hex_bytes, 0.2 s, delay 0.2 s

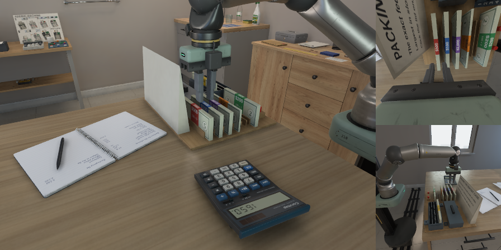R 39 230 561, 1 100 0, 89 0 45, 19. Base. Camera 350, -1 49 87, 100 1 0

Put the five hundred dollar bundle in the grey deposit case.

7FF80281C800800800D39800800800
